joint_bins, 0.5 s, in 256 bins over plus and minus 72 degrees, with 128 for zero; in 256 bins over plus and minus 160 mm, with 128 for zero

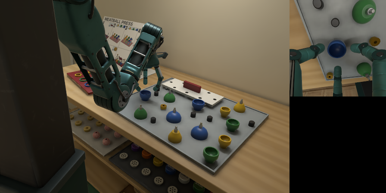R joints 13 17 115 24 -98 152, 484 -49 75, -1 0 -100, -90 -43 0, 62, tips 0 -40 152, 34 20 153, -34 19 153. Torso joints 701. Base. Camera -317 -308 468, 84 28 -47, 33 -94 3

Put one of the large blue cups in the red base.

127 123 123 127 137 125 108 128 128 128 128 128 128 128 128 128 128 128 128 128
